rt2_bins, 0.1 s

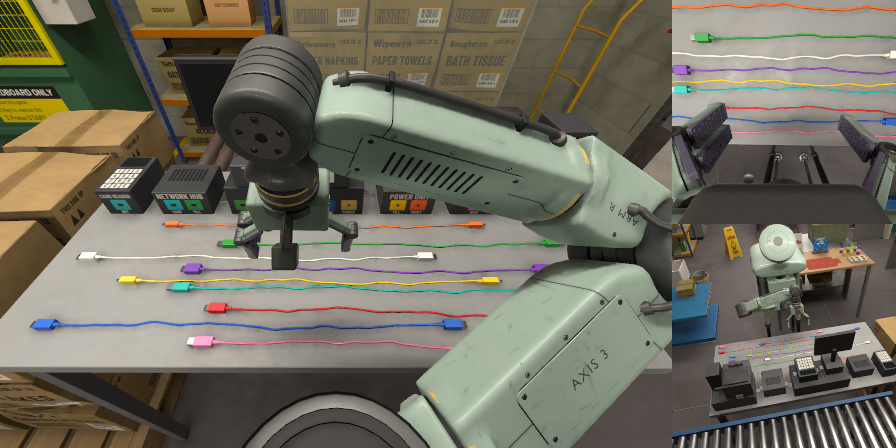R 516 53 172, 27 2 -96, 0 -100 -2, 120. Base. Head 0 45. Camera 237 0 496, 71 0 -71, 0 -100 0

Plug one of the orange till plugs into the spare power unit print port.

0 128 127 128 128 128 128 0 128 128 128 128 128
